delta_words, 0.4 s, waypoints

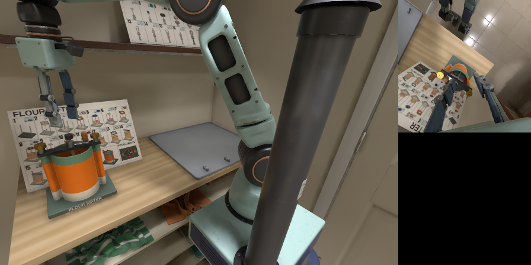R -351 177 472, -1 100 0, -2 0 -100, 53. Base. Camera 499, 2 40 92, 100 -6 0

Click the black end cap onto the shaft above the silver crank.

R right 13 up 5 near 16 tipaway 0 close 1 B500500500
